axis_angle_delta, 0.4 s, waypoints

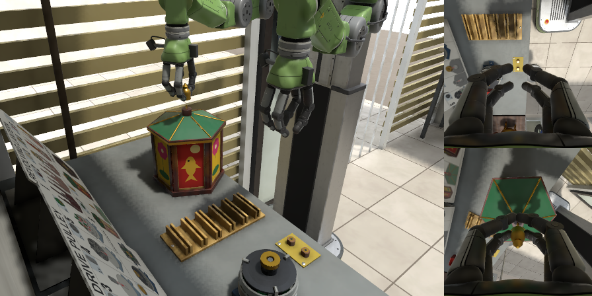R 495 -38 272, 0 0 -100, -86 -51 0, 0, tips 19 -8 142, 18 4 141, -18 17 146, -18 -18 146. L 455 302 293, 0 0 -100, -100 7 0, 15, tips 18 15 146, 18 -16 146, -18 -15 147, -18 15 146. Base. Camera 974 721 610, -55 -67 -50, -77 63 1

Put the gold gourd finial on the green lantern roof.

right position: 0.1 0.0 -1.0; rotation: -0.71 -0.64 0.29 1.3; gripper: 1.5; thumb: 0.0 -0.9 0.3; index: 0.0 1.2 0.4; middle: 0.0 -0.3 -0.1; ring: 0.0 0.3 -0.1
left gripper: 1.5; thumb: 0.0 -0.1 0.0; index: 0.0 0.0 0.0; middle: 0.0 0.0 0.0; ring: 0.0 0.0 0.0
base: 0.0 0.0 0.0
